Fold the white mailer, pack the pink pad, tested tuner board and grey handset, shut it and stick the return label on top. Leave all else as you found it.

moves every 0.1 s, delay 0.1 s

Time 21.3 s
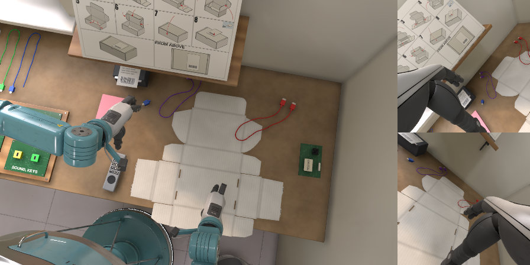C577 R511768263500600500537500593096t515488623i521606624m504606625e500740170 L454722314500600500463500407096t515512623i521394624m504394625e374683309

hold
B500495505
B499482519
B498467536
B497454550
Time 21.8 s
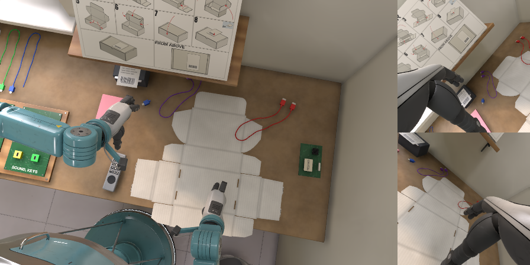C577 R512768265500600500534500594096t515488623i521606624m504606625e503740171 L453722314500600500466500406096t515512623i521394624m504394625e374683307

B497448556
B498450555
B498458546
B499472531
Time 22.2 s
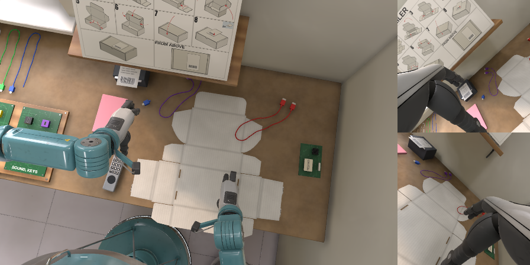C577 R522768271500600500518500598096t515488623i521606624m504606625e527740178 L456722310500600500482500402096t515512623i521394624m504394625e377683291

B500488513
hold
hold
hold
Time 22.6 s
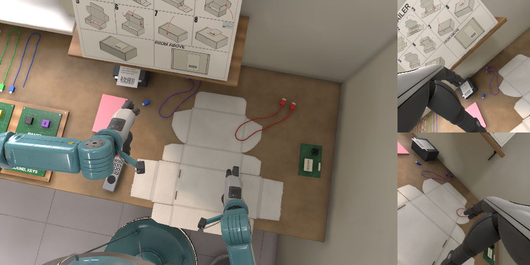C577 R524768274500600500514500599096t515488623i521606624m504606625e535740182 L456722310500600500486500401096t515512623i521394624m504394625e380683286

hold
hold
hold
hold
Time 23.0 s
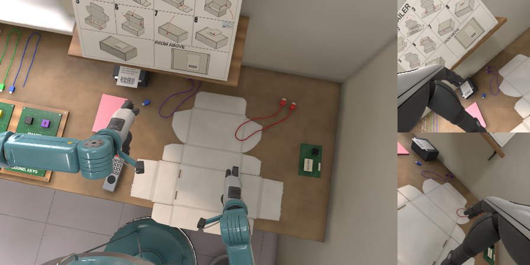C577 R524768274500600500514500599096t515488623i521606624m504606625e534740182 L456722310500600500486500401096t515512623i521394624m504394625e379683286

hold
hold
R500502500 L500502500e501506500
R500508500e501507500 L500508500e503523499
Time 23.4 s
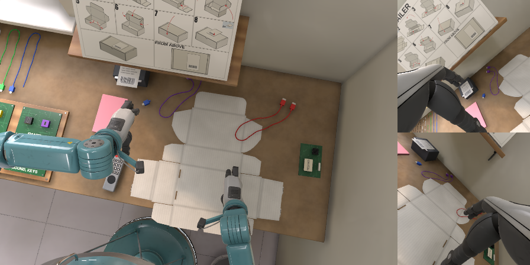C577 R524768274500600500514500599096t515488623i521606624m504606625e535740182 L456722310500600500486500401096t515512623i521394624m504394625e379683286

R500516500e501514500 L500516500e505539498
R500523500e501519500 L500524501e505546498
R500528500e500522499 L500528501e506548497
R500526500e500522499 L500527500e506545498
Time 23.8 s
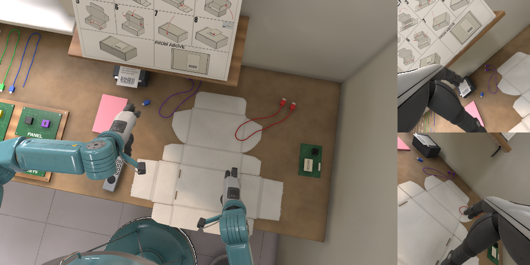C577 R524776274500600500514500599096t515488623i521606624m504606625e535745181 L456730310500600500486500401096t515512623i521394624m504394625e381697286

R500523500e500521500 L500524500e506540499
R500521500e501520501 L500522500e506536499
R500521500e501520501 L500521500e506535499
R500521500e501520501 L501520500e507536499
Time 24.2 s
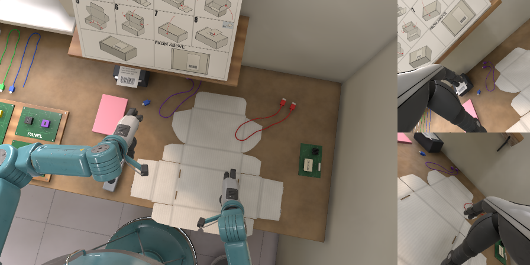C577 R524786274500600500514500599096t515488623i521606624m504606625e535754181 L456740310500600500486500401096t515512623i521394624m504394625e383715285

R500520500e501520501 L500519499e509537498
R500515500e502520502 L500515499e510536498
R500508500e502514502 L500508499e511528497
Le508515497
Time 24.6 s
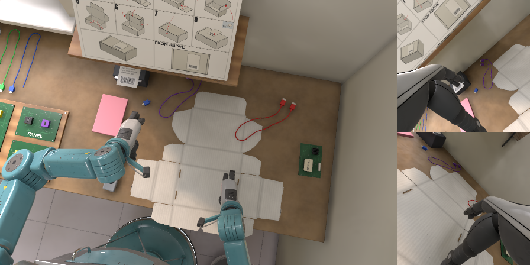C577 R524794274500600500514500599096t515488623i521606624m504606625e536762181 L456747310500600500486500401096t515512623i521394624m504394625e386731285

hold
R500500499
hold
hold
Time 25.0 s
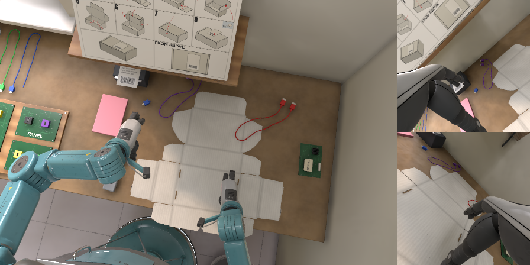C577 R524793274500600500514500599096t515488623i521606624m504606625e536764181 L456747310500600500486500401096t515512623i521394624m504394625e388734284

Lm500502500
Li498500500m500519499
Li496500500m500544485
Li495500500m501554462
Lm502540457
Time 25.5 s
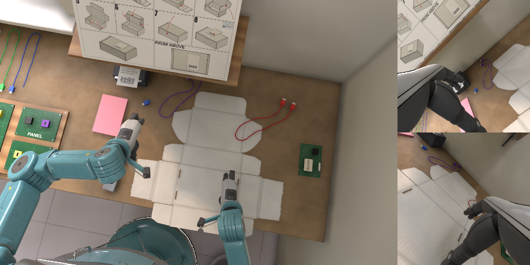C577 R524794274500600500514500599096t515488623i521606624m504606625e536764181 L456747310500600500486500401091t515512623i519394624m504418622e388734284

Li498500500m502517470
Lm501504488
Lm500501494
Lm500500495
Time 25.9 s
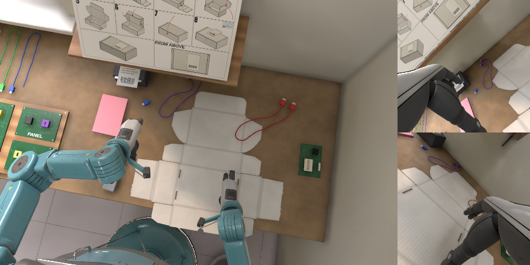C577 R524794274500600500514500599096t515488623i521606624m504606625e536764181 L456747310500600500486500401072t515512623i516395624m506457579e388734284

Rm500498500
Ri498500500m500481499
Ri496500500m500456485
Ri495500500m501446462
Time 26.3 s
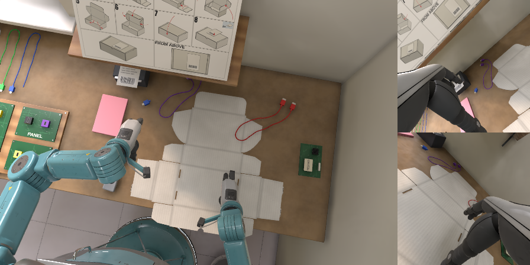C577 R524794274500600500514500599096t515488623i521606624m504600625e536764181 L456747310500600500486500401072t515512623i515394624m506456574e388734284

Rm502460457
Ri498500500m502483470
Rm501496488
Rm500499494
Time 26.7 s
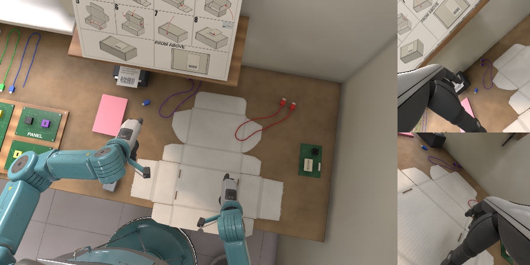C577 R524794274500600500514500599071t515488623i516604624m506544582e536764181 L456747310500600500486500401072t515512623i515394624m506456574e388734284

Ri500499500m500500495
R501501503500499500500t500506501i500494501 L503504499500502500500t500494502i500505502
R503502507499497500500t500511501i500489501 L507509497501506501500t500489502i500511502e495496502
R506503512499495500500t500512501i500486498 L514519493502512502500t500489501i500511501e491490505
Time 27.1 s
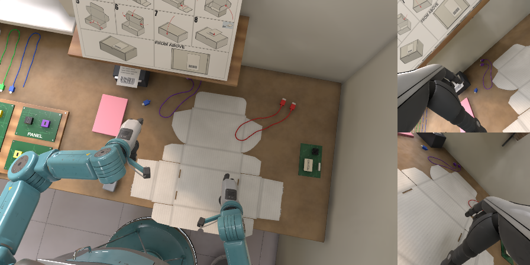C577 R524794274500600500514500599068t515489623i516602624m506544575e536764182 L456748310500600500485500401070t515511623i516396624m506456574e388735284

R508503516499493499500t500511499i499486492 L521529490502518502500t500489499i500512497e490487507
R510505520498491499500t500511493i500487485 L527539487503523503500t500491495i500510491e495494504
R512506525498490500500t500513485i501489486 L531545485503527503500t500491490i500512484e502505498
R513508530497488500500t500510484i500497492 L535548483503530503500t500489484i500510486e508512493
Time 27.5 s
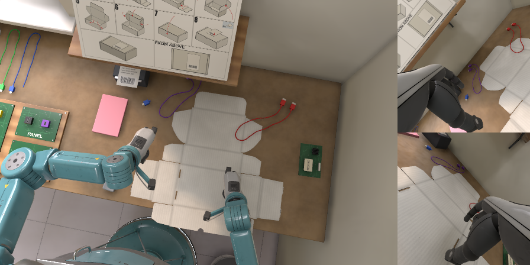C577 R527795280501600497504503600042t515506623i515582616m506544574e541763189 L465759306496600504461502408046t515496623i516413622m506456574e386731286

R515508533497486499500t500503491i500498496 L537550481504531503500t501490486i500503492e512514491
R516509534497485499500t500500498i500501500 L537551481505531503500t500495492i500502497
R517509535497485500500t500504500i501496499m500500499 L537552481504532504500t499499500i500501500
R517509536497485500500t500503498i500499500m500500501 L536551482504531504500t500493498i501509497m500500498
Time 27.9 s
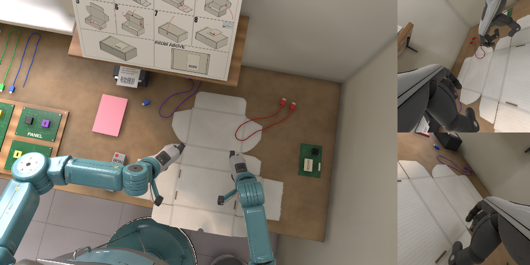C577 R533799294503600493485507599031t516514609i516577608m506544574e547759203 L479780299494599512426503433029t516483607i516422608m506457574e391736283

R517508536497485499500t500504499i500496499m500500499 L534548483504529503500t500498499i500502499m500499500
R515509534497486499500t501508497i501492497m500500497 L529544485503525502500t501494498i501504499m500500498e523515484
R514510530498487499500t500500499i500499500m500500501 L524539487503521501500t500503500i499496501m500500501e521517482
R513511527498489500500i499504501m500500501 L518533490502516501500e518513484
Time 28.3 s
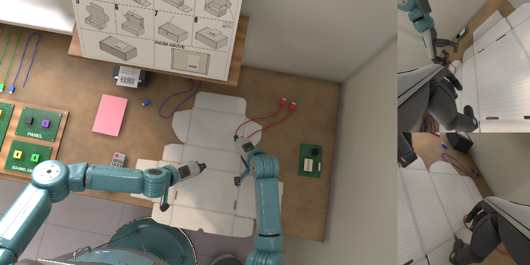C577 R540803309505599489464512592023t516520607i517572607m506544573e548754222 L493801293494598519405501469023t516480606i517427607m506456573e401741277

R512511524498490500500m500500502 L512526494501510501500e514510487
R509511519499492499500 L506521497501505500500e508512487
R506511512499494499500 L502518499500502500500e504512488
R504510507 L500514499e503508491
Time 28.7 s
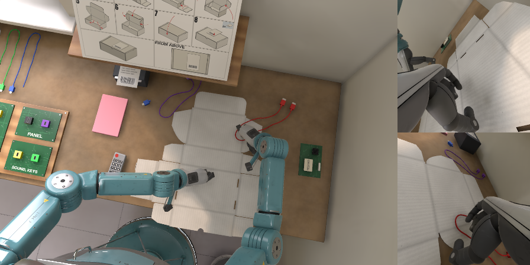C577 R545807319507599487450515585026t516518606i516576608m506543574e544750236 L499813290496597522401500485027t516482607i516424607m506456574e407746271

R502509504500498500500 L500512499e503504494
R501508502 L500510500
R500506501 L500508500
R500504501 L499508500
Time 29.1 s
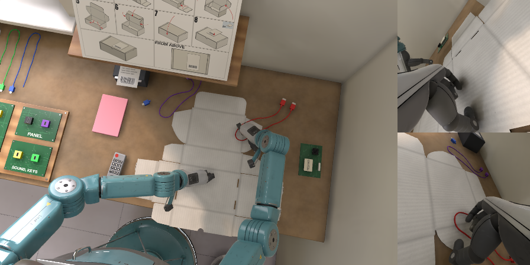C577 R546811321508599487447515583027t516518606i516576608m506543574e542748241 L499817290497597522401500485027t516483607i516425607m506456574e408748269

hold
Li500499502
R501501500 Li500498502
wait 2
Li499497502
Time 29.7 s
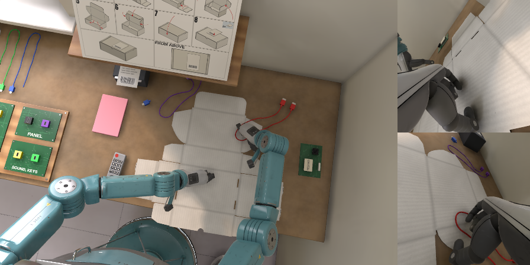C577 R546812321508599487447515583027t516518606i516576608m506543574e542748241 L499817290497598522401500485027t516483606i516425607m506456574e409748269

R501501501
Li499497503
hold
Li499496503
R501500501
R501502501
R501509500 Li499495503
R501514499
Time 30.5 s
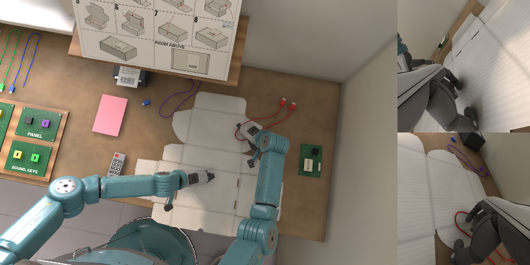C577 R546812321508599487447515583027t516518606i516576608m506543574e542748242 L499817290498598522401501486027t516483606i516425607m506456574e408748269

R502511498 Li499494503
R504506496
R508502493
R512502489
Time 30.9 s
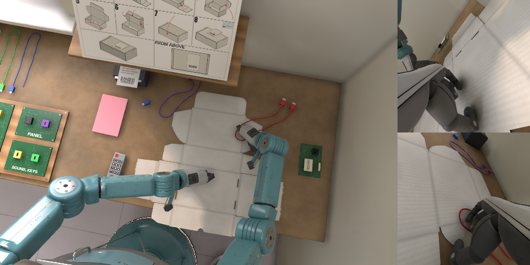C577 R546816320508599487447515584027t516518606i516576607m506543574e541748242 L499817290498598522401501486027t516483606i516425607m506456574e408748269

R514502487 Lt501500500i499493503
R513502487
R513501487
R513502488 Li499493504
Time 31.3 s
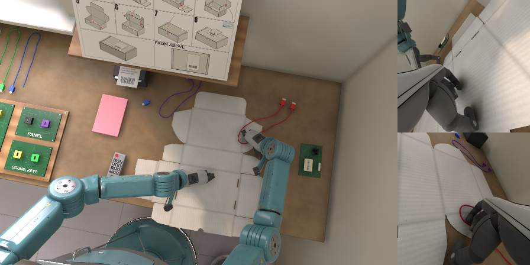C577 R551816315508599487447515584027t516518606i516576607m506543574e544749237 L499817290498598522401501486027t516482606i516425607m506456574e408748269

R512502489 Li499492504
R511503490
R511504491
R512504490
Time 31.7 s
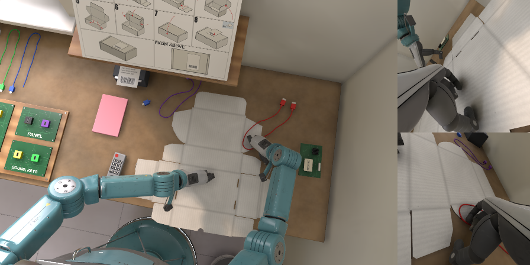C577 R556816311508599487447515584027t516518606i516576607m506543574e547750233 L499817290498597522401501486027t516482606i516425607m506456574e408748269

R515504488 Li499491504
R517502487
R520502486
R521502486
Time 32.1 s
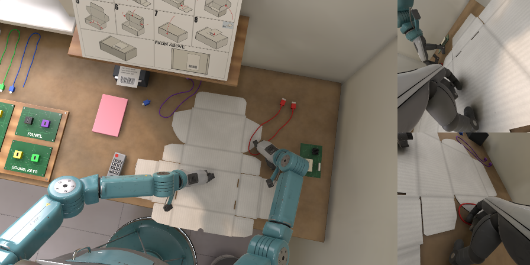C577 R562817306508599487447515584027t516518606i516577607m506543574e550749229 L499817290498597522401501486027t516482606i516425607m506456574e408748269

R523502486
R523502487499500500500 Li498490504
R523502488i500499501
R520502491
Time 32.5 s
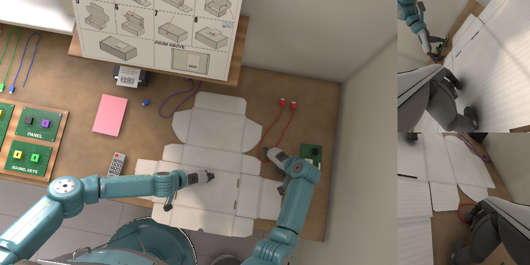C577 R571817300508599487447515583027t516518606i516576607m506543574e553748227 L499817290498597522401501486027t516482606i516425607m506456574e408748269

R517502494
R513502496i500500501 Li498489504
hold
R503502500
